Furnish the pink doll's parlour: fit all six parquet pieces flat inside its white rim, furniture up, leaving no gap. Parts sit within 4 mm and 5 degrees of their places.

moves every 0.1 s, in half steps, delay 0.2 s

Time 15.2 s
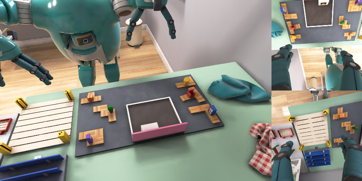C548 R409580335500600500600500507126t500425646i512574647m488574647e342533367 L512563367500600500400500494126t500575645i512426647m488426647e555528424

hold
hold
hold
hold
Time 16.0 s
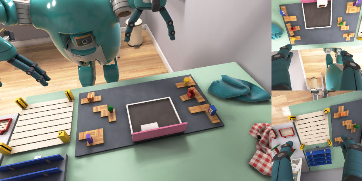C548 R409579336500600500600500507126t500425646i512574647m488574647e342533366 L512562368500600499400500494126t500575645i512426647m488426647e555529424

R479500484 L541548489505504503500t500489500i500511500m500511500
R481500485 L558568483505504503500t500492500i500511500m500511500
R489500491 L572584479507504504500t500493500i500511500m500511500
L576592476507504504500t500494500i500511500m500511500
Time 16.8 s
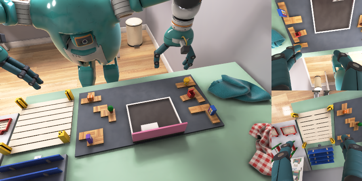C548 R405579333500600500600500507126t500425646i512574647m488574647e339534367 L537593361497600508400497500083t500554646i512454647m488454647e560539427

L575586478505506503500t500491500i500505500m500505500
L564578481505506503500t500491500i500505500m500505500
L546556485t500491500i500504500m500504500
L528534491501502498500t500495500i500501500m500501500
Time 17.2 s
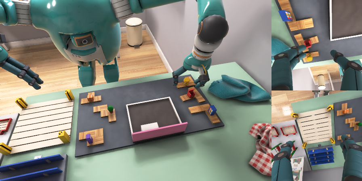C548 R405579332500600500600500507126t500425646i512574647m488574647e339534367 L553612356495599514400495504064t500544646i512463647m488463647e560542422

L514514496t500492499i500508499m500508499
L503504499500500500500t500497500i500501500m500501500
L500500500t500493499i500505499m500505499
Lt500499500i500498500m500498500
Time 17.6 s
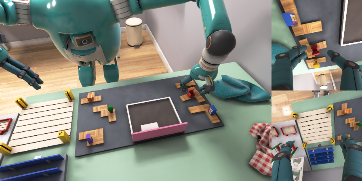C548 R405579333500600500600500507126t500425646i512574647m488574647e339534367 L557617355496599515400495504050t500536646i512468647m488468647e559543420

L500500500t500496500i500504500m500504500
L501506505t500489500i500511500m500511500
L504512509t500488500i500512500m500512500
L503524511t500488500i500512500m500512500
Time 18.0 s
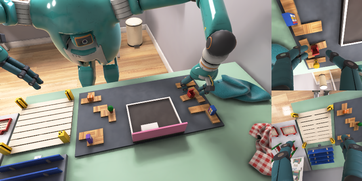C548 R405579332500600500600500507126t500425646i512574647m488574647e339534367 L557617355496599515400495505041t500530646i512472647m488472647e560543420

L500532507t500488500i500512500m500512500
L499534506t500498500i500502500m500502500
L498528503t500493497i500505498m500505498
L498520503t500495498
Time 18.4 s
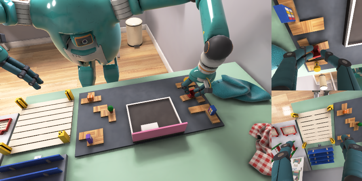C548 R405579333500600500600500507126t500425646i512574647m488574647e339534367 L558623357496599515400495504016t500517646i512485647m488484647e560544421

Lt500493498i500504499m500507498
Lt500493498i500503499m500508498
L502502501t500493498i500503500m500509498
Lt500492497i500503499m500510497
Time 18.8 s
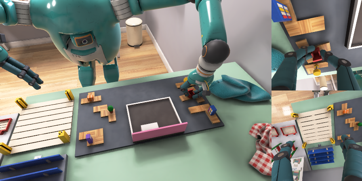C548 R405579333500600500600500507126t500425646i512574647m488574647e339534367 L557625358496599515400495505014t500517645i512489645m488482647e560545420

Lt500491497m500511497
L502500501i500502499
L502486501t500490496i500502499m500512496
L500468500501496498500t500489496i500502499m500513496
L492444493500484500500t500492497i500500501m500512496
L482426487500468500500t500496499i500497501m500509497
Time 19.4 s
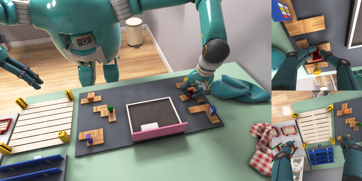C548 R405580332500600500600500507126t500425646i512574647m488574647e339534367 L558623358496599515400495504012t500516645i512492644m488482647e560544421

L465418477501442498500m500510497e491476495
L448422470502416497500
L437442464502400497500t500495498
L436466463503394499500t500493498i500501500m500511497
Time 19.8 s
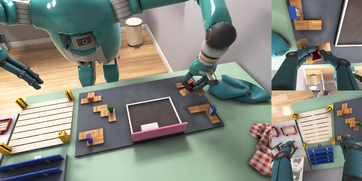C548 R405579333500600500600500507126t500425646i512574647m488574647e339533367 L552607354492599512404496471014t500516645i512490645m488482647e559540421

L435484461503392499500t500492497i500502500m500512496
L434494462504390498500t500490496i500503499m500513495e489488480
L434500462503390499500t500489496i500504499m500514495e487486479
L434500462503390499500t500488495i500504498m500515494e485486478
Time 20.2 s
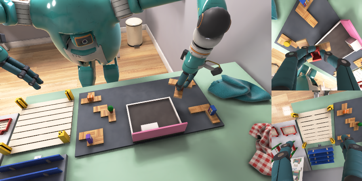C548 R405579333500600500600500507126t500425646i512574647m488574647e339533367 L538601345486599504454497411013t500516645i512490645m488482647e557538416

L435500465503392499500m500516494e483486474
L436500463503394499500i500502499m500517494e480484470
L437502464502394501500i500502500e477482468
L437502464502394501500e469478462
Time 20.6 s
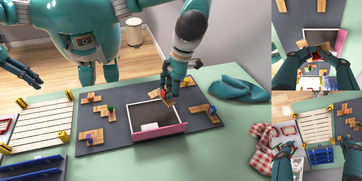C548 R405579333500600500600500507126t500425646i512574647m488574647e339533367 L523601337487599494533499405010t500515645i512494643m488481647e553535410

L439500465503398499500
L443500467502404501500
L457518475499428502500
L474540485500454500500
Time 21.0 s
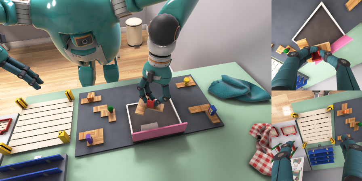C548 R405579333500600500600500507126t500425646i512574647m488574647e339534367 L510601329494599488589499455010t500515645i512495643m488481647e545530401

L490558494502478501500t500490497i500499500
L497568498499492502500t500493498i500498501m500515495
L500560500e496514486
L500546500500500500500t500496499i500495502m500511496
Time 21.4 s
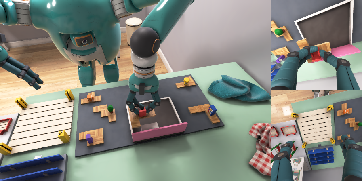C548 R405579332500600500600500507126t500425646i512574647m488574647e339534367 L505610326498599487599500483010t500515645i512495643m488482647e542533396

L500528500
hold
Li500499500
hold
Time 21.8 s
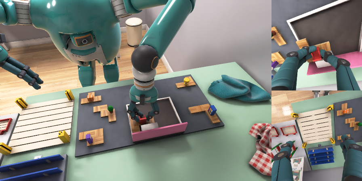C548 R405579332500600500600500507126t500425646i512574647m488574647e339533367 L505619326498599486599500483014t500517646i512490645m488482647e542534394

hold
L500496500
L500492500
L500490500
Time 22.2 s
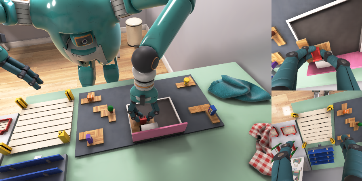C548 R405579332500600500600500507126t500425646i512574647m488574647e339533367 L505619326498599486599500483014t500517646i512490645m488482647e542534394

L500492500
hold
L500498500
hold
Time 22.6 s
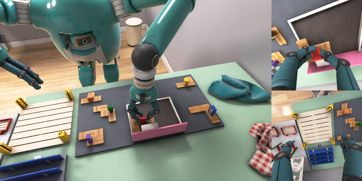C548 R405579332500600500600500507126t500425646i512574647m488574647e339533367 L505617326498599486599500483014t500517646i512490645m488482647e542534394

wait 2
L502500497499500497500
L502500492497500494500
L503500490496500491500
L502502492496500491500
L501506494
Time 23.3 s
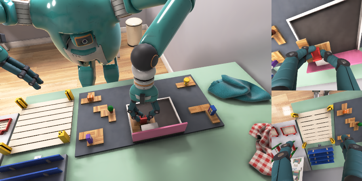C548 R405579333500600500600500507126t500425646i512574647m488574647e339533367 L505617325501599485599497483014t500517646i512490645m488482647e541533394

L501508498
L501510498
L500512500
L500512500
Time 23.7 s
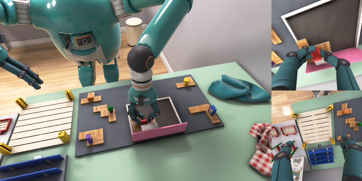C548 R405579332500600500600500507126t500425646i512574647m488574647e339533367 L506618324504599483598493483014t500517646i512490645m488482647e540533393

L498510499
L499510497500498500500
L499508497
hold
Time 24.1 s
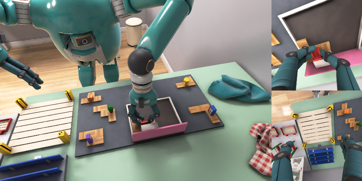C548 R405579333500600500600500507126t500425646i512574647m488574647e339533367 L505621323504599483598493483014t500517646i512490645m488482647e540534392

hold
Lt500496499m500507498
Lt500499500m500502500
L500498500t500501500i500499500m500499500
Lt500502500i500497500m500498500
L500496500t500503499i500496500m500497499
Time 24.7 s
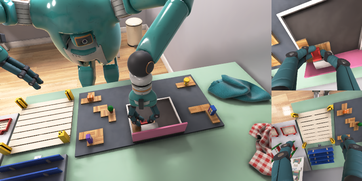C548 R405579333500600500600500507126t500425646i512574647m488574647e339533367 L505621323504599483598493484015t500518646i512490645m488481648e539534391

L499492502t500505499i500494500m500496499
L497480505t500512499i500485501m500488499
L492466509500504500500t500511500i500485501m500491500
L475448523502516501500i500488501
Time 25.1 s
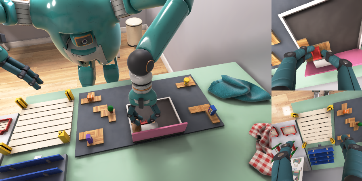C548 R405579332500600500600500507126t500425646i512574647m488574647e339533367 L505619324504599483598493484028t500524645i512483645m488476647e540534392

L453440538504530500500
L425448551507546500500i500497501e491472508
L404466563510560499500e480474495
L393482566510568499500i500499500e470480483
